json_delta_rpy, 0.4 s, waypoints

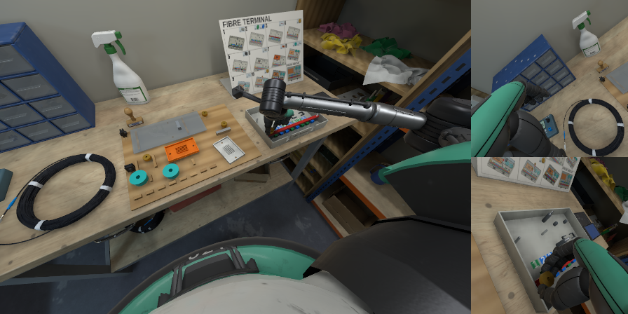R 444 -273 960, -1 -3 -100, 67 -75 2, 18, tips 15 30 124, 24 63 125, 6 63 125, -10 43 56, -22 41 51. L 361 378 1301, 0 -1 -100, -99 -16 0, 96, tips 15 12 123, 21 -106 124, 4 -106 125, -13 -107 122, -28 -104 102. Base. Head -18 52. Camera 95 -23 1364, 54 -19 -82, -30 -95 2

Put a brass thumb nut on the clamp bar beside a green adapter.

{"right": {"position": {"x": 0.0, "y": 0.2, "z": -4.9}, "rotation": {"roll": 0.1, "pitch": 0.3, "yaw": 0.3}, "grip": 0.22, "thumb": {"thumb_x": -0.1, "thumb_y": -2.4, "thumb_z": 0.1}, "index": {"index_x": 0.0, "index_y": 2.4, "index_z": 0.2}, "middle": {"middle_x": 0.1, "middle_y": 1.9, "middle_z": 0.3}, "ring": {"ring_x": -0.3, "ring_y": -0.5, "ring_z": 0.7}, "little": {"little_x": -0.2, "little_y": 0.0, "little_z": -0.7}}, "left": {"position": {"x": 0.5, "y": 0.1, "z": 0.0}, "rotation": {"roll": 0.0, "pitch": -0.3, "yaw": -0.4}}, "base": {"forward": 0.2, "left": 0.0, "turn_left": 0.0}}
